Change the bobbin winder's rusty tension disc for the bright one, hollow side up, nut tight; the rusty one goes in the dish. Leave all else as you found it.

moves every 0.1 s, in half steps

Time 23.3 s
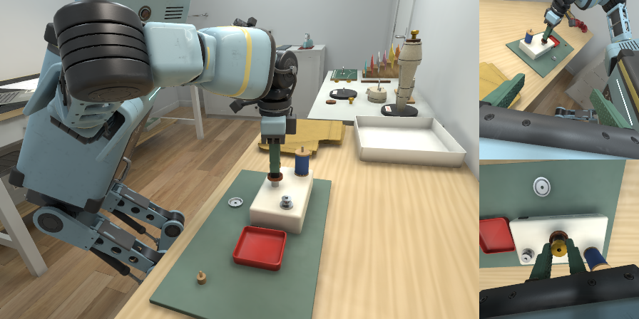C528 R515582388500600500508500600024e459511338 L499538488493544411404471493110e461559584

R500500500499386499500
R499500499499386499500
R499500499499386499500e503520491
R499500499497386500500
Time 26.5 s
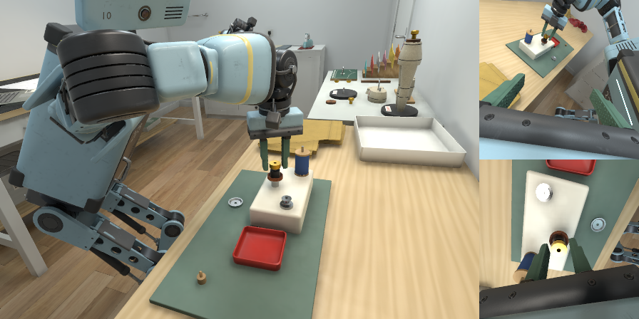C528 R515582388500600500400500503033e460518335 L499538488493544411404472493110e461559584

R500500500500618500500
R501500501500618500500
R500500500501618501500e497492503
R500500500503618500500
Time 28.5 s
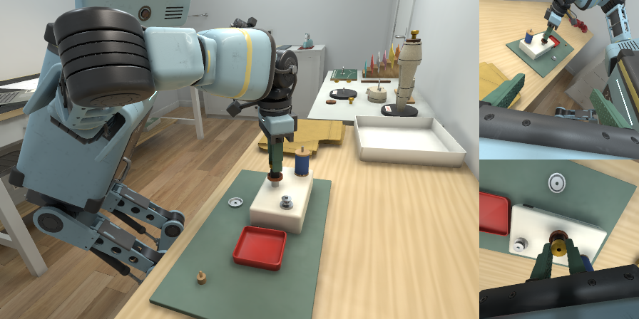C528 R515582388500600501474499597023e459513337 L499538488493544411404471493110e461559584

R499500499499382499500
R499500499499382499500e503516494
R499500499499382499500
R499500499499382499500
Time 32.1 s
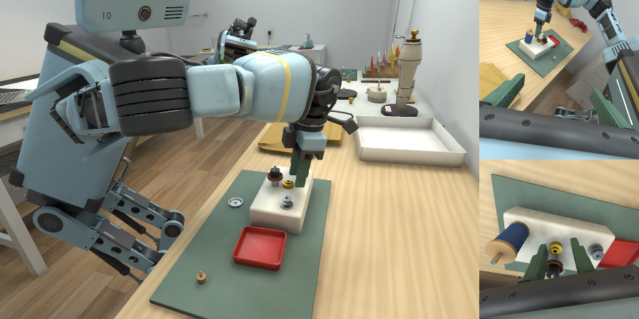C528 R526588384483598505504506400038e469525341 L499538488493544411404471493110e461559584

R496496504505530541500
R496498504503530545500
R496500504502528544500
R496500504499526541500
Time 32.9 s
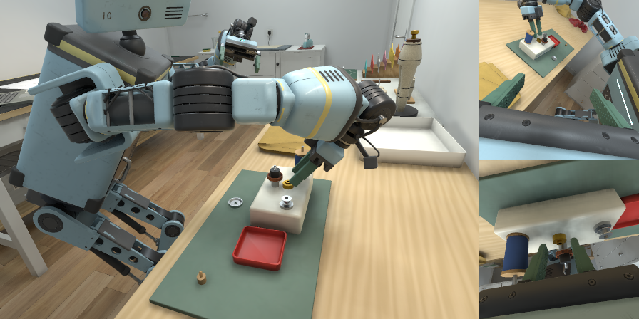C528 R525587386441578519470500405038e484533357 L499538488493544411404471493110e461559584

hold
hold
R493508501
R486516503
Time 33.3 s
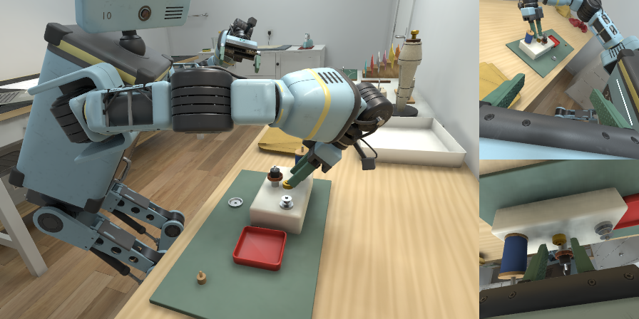C528 R524589386441579518470500404038e483533357 L499538488493544411404471493110e461559584

R484516502
R489514503
R492510503
R496506501
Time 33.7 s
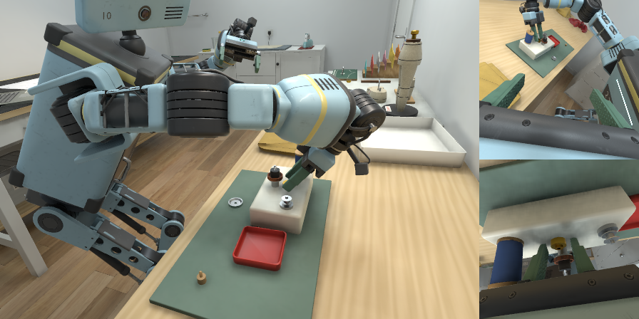C528 R521591387441579518470500404038e482533354 L499538488493544411404471493110e461559584

R497502500
hold
hold
R500500500500500500462
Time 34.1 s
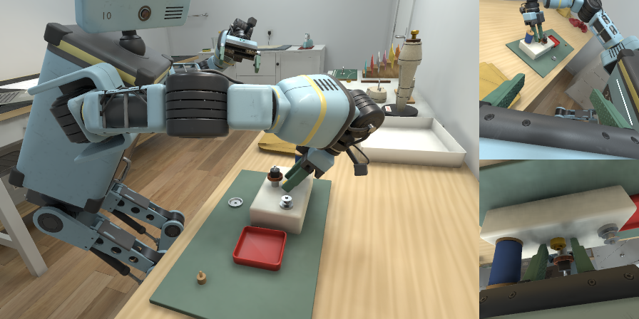C528 R521592387441579518470500404038e482533354 L499538488493544411404471493110e461559584

hold
hold
hold
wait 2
R511484497
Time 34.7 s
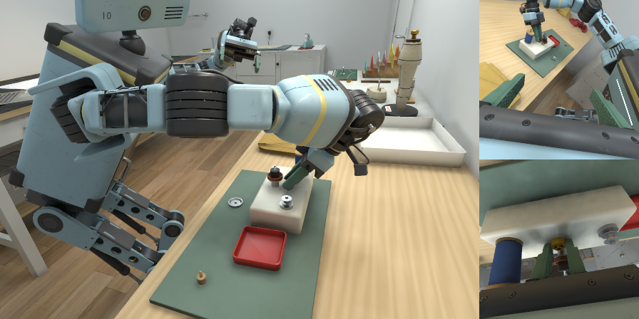C528 R521592387441579518470500404023e482533354 L499538488493544411404471493110e461559584

R520472494497502497500
R515474487487504490500
R506480480476506482500
R497482475469510472500
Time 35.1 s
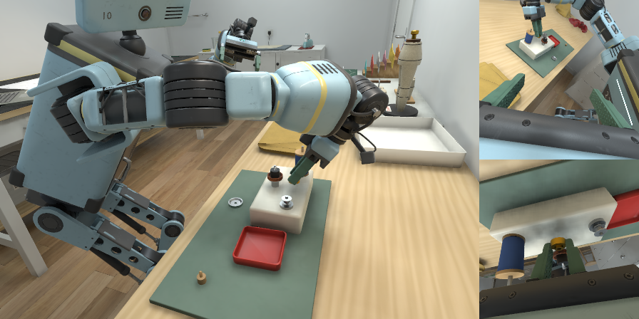C528 R524587384447584512468493406023e480529354 L499538488493544411404471493110e461559584

R491482472463514466500
R484484470459516459500
R477486475457518455500
R470490479459520454500
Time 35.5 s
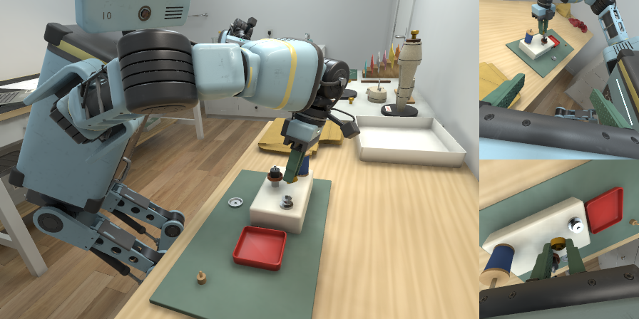C528 R521583378475596489452477415023e470518344 L499538488493544411404471493110e461559584

R466496483460520452500e456476468
R463502489463518452500
R463506492464518451500
R465510496466518446500
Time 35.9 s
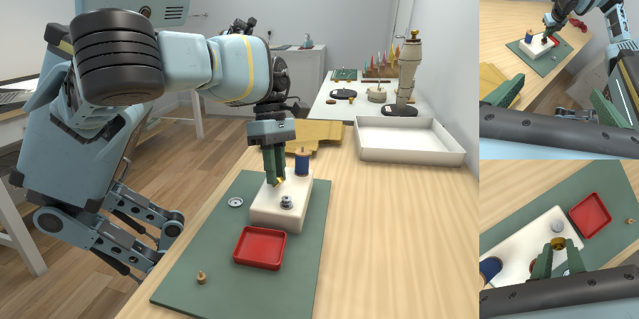C528 R513584375507592461432476431023e461513339 L499538488493544411404471493110e461559584

R466514497469518446500
R470516499471516449500
R477518500476512453500e533500532
R484518502480510461500
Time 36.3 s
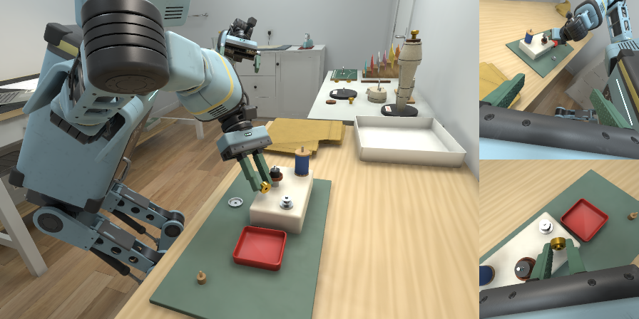C528 R506587374534572440418491443023e465510344 L499538488493544411404471493110e461559584

R490518501486508466500
R496518501491504480500
R499518501
R500514500
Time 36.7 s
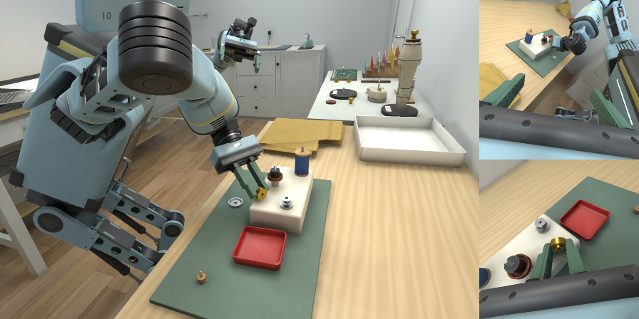C528 R505591375543561433416500446023e471512350 L499538488493544411404471493110e461559584

R500510500
hold
hold
R500504500503500500513
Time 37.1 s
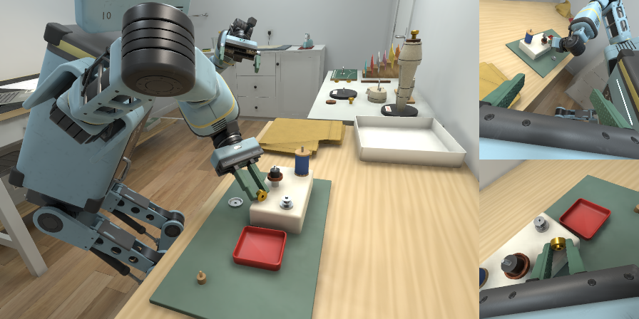C528 R505592375543561433416500446023e472513350 L499538488493544411404472493110e461559584

hold
hold
R500504500
R500502500510500507500
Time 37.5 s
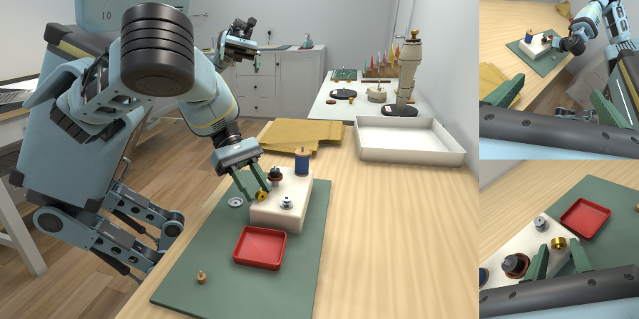C528 R505592375543561434416500446036e471513350 L499538488493544411404471493110e461559584

R500498500526500517500
R500494497541500527500
R501492496553500535503e417526410
R503492497563500542503
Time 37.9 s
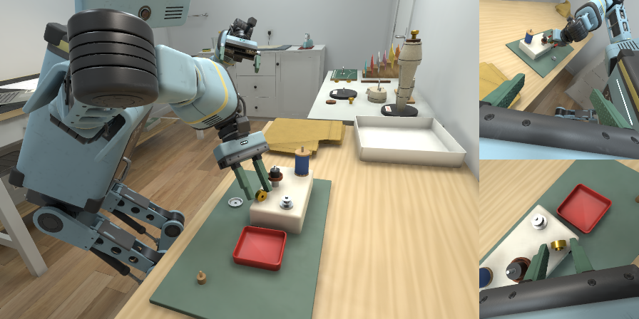C528 R505591375529584454416500446039e458515336 L499538488493544410404472493110e461559584

R503496497568500545500
R501498499568498545500
R500500497570498546500
R500502497568500545500
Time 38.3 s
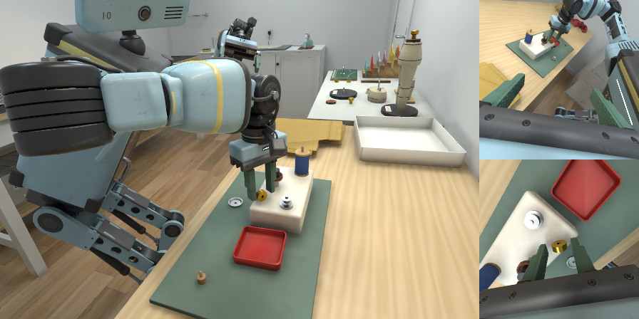C528 R505590374496600505416499446039e447524325 L499538488493544411404472493110e461559584

R501504499567500543500
R500506500558498538500
R500506500548498531500
R500504500533500521500
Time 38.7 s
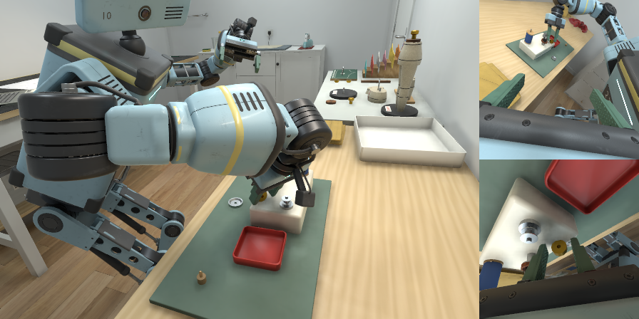C528 R506591374470583547416500446039e450531325 L499538488493544411404471493110e461559584

hold
hold
R500500503500500500500
hold
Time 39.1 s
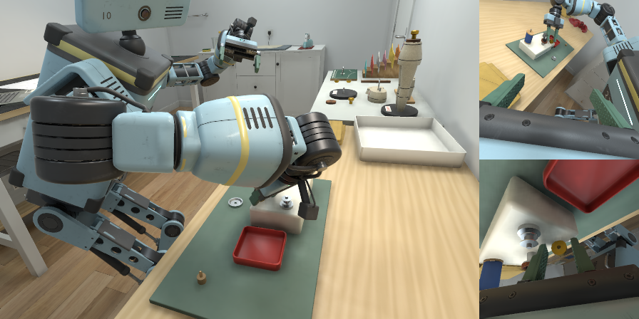C528 R506591374467579552416500446039e451532325 L499538488493544411404472493110e461559584

R500500500
R500500500500500500461
R499500501
hold
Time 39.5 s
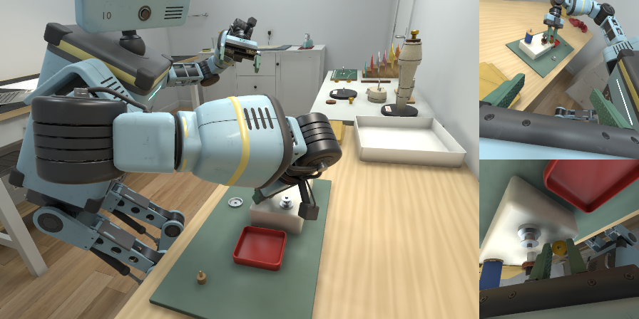C528 R506591374467579552416500446024e451532325 L499538488493544411404471493110e461559584

hold
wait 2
R499496499
R499492499496500499500
R500490500483500489500
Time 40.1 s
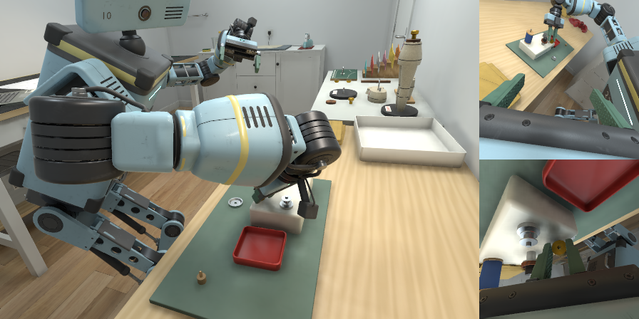C528 R506591374467579551416500446023e451532325 L499538488493544411404471493110e461559584

R501492501469500478500
R500494500452500469500e479482493
R501496499442500462500
R503496500436500457500
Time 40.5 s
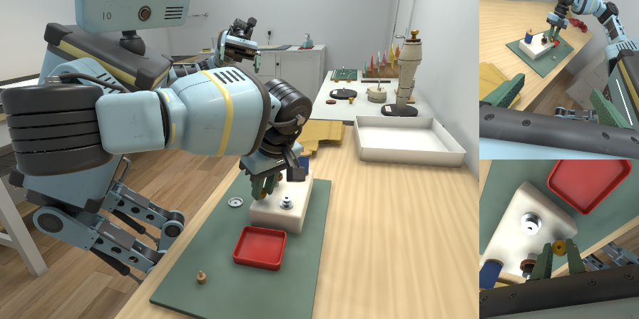C528 R506590374487597521416500446023e447527324 L499538488493544411404471493110e461559584

R501496501430500454500
R501498501430500454500
R500500500432500455500e546454545
R500502500433502457500
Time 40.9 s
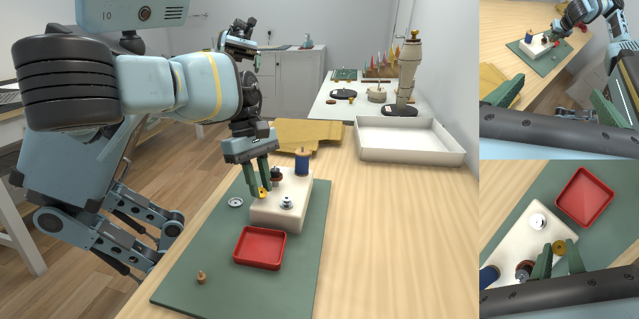C528 R506589374520593468416500446023e452517330 L499538488493544411404471493110e461559584

R501504501437502458500
R501502504449500464500
R500504503462500473500
R500508500479500485500
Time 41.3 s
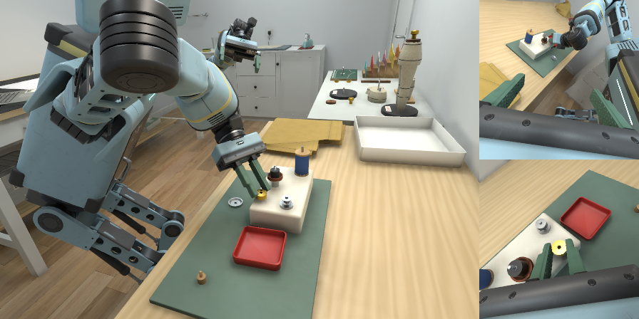C528 R506590374541565436416500446023e468510348 L499538488493544411404471493110e461559584

R499512499493500496500
R499508499
R499508499
R499510499
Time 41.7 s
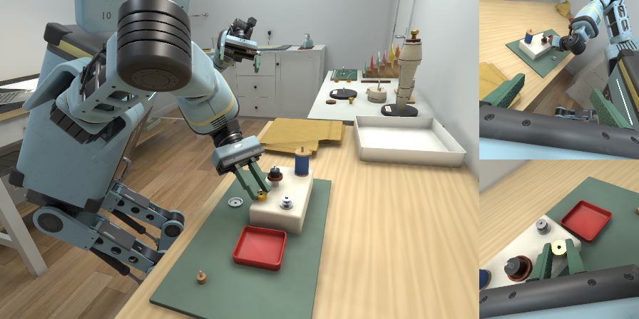C528 R506590374543561433416500446023e471511350 L499538488493544411404472493110e461559584

hold
hold
R500506500e499508493
R500504500503502503513
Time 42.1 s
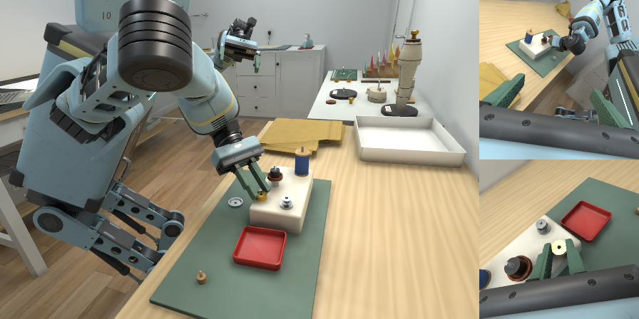C528 R506590374543561433416500446023e471511350 L499538488493544411404472493110e461559584

R500502500
hold
hold
R500498500
